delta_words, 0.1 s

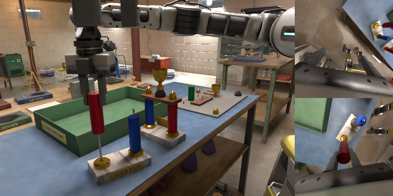R -141 170 532, 0 100 0, 98 0 -19, 33. L -34 -17 238, 0 100 0, 19 0 98, 110. Base. Camera 1245, -1 30 95, 100 3 0

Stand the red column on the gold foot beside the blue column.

R down 38 tipaway 0 close 10 L right 0 B500500500
